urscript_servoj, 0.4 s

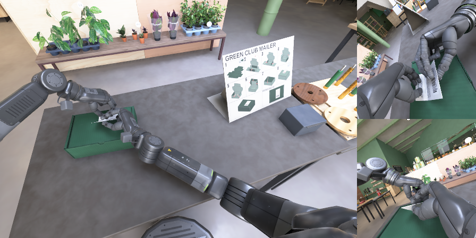R joints 27 1 -53 87 -37 -20 118, 508 186 130, 32 90 -29, 91 -20 37, 4, tips 13 38 124, 24 52 125, 6 61 125, -10 43 56, -22 42 51. L joints 70 40 -68 70 97 -63 -46, 573 199 94, 0 0 -100, -39 92 0, 11, tips 15 -33 124, 24 -59 125, 6 -59 124, -10 -40 63, -21 -39 58. Torso joints 290. Base. Head -10 48. Camera 89 -11 596, 63 -12 -77, -17 -98 1
servoj([0.4776, 0.0202, -0.9200, 1.5114, -0.6479, -0.3537, 2.0628]) # right
rq_move(245) # right
set_thumb([0.013, 0.038, 0.124]) # right
set_index([0.024, 0.052, 0.125]) # right
set_middle([0.006, 0.061, 0.125]) # right
set_ring([-0.010, 0.043, 0.056]) # right
set_little([-0.022, 0.042, 0.051]) # right
servoj([1.2166, 0.6981, -1.1892, 1.2290, 1.6954, -1.0993, -0.8084]) # left
rq_move(226) # left
set_thumb([0.015, -0.033, 0.124]) # left
set_index([0.024, -0.059, 0.125]) # left
set_middle([0.006, -0.059, 0.124]) # left
set_ring([-0.010, -0.040, 0.063]) # left
set_little([-0.021, -0.039, 0.058]) # left
set_torso([0.290])
set_base([0.000, 0.000, 0.0000])
set_head([-0.1753, 0.8381])

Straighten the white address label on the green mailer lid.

servoj([0.4790, 0.0215, -0.9214, 1.5136, -0.6452, -0.3555, 2.0625]) # right
rq_move(163) # right
set_thumb([0.017, 0.018, 0.123]) # right
set_index([0.024, 0.067, 0.125]) # right
set_middle([0.006, 0.068, 0.125]) # right
set_ring([-0.010, 0.041, 0.063]) # right
set_little([-0.021, 0.039, 0.058]) # right
servoj([1.2051, 0.6957, -1.1901, 1.2241, 1.6974, -1.0901, -0.8188]) # left
rq_move(229) # left
set_thumb([0.015, -0.035, 0.124]) # left
set_index([0.024, -0.060, 0.126]) # left
set_middle([0.006, -0.060, 0.125]) # left
set_ring([-0.010, -0.041, 0.062]) # left
set_little([-0.021, -0.040, 0.056]) # left
